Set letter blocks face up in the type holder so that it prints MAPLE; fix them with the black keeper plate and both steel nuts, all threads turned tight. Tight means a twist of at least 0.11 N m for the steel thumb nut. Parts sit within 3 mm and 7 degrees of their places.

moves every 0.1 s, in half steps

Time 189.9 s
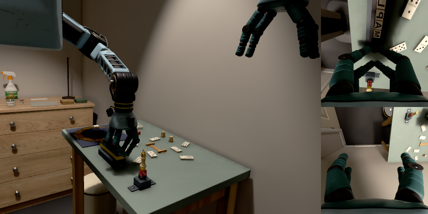C511 R557491364500600500441500581112t519434631i519566631m481566631r481434631e520452299 L473572415500600500576500565012t519514630i519486631m481494627r481506627e431489473

L482498492500616500500e522468500
L478498492500632500500e524462500
L476498496500638500500t500492498i500512496m500503499r500497499e524458500
L474498500500640500500t500494498i500510496m500501499r500499499
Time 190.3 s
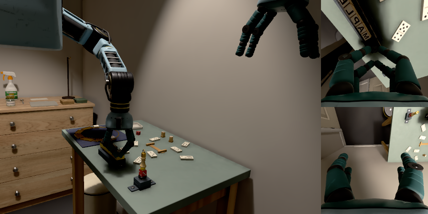C511 R557491364500600500441500581112t519434631i519566631m481566631r481434631e520452299 L470572414500600500599500512012t519514631i519485631m481494628r481507628e435484473

L474498504500642500500t500495498i500507497m500499500r500502500
L476498510500642500500t500496499i500506498m500497501r500503501
L478498512500642500500t500497499i500504498m500496501r500504501
L480498516502642500500
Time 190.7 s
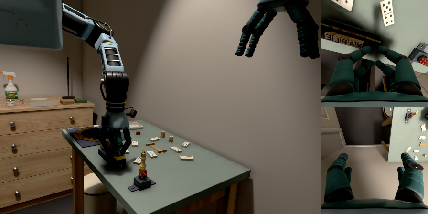C511 R557491364500600500441500581112t519434631i519566631m481566631r481434631e520452299 L467572415500600500580500440013t519515631i519485631m481491629r481509629e437478474

L484500520502640500500m500498501r500502501e518454498
L488500520502634500500t499496499i500507498m500501500r500499500
L492500516500598502500t499494498i500509497m500504499r500496499
L494498510500558502500i500510497
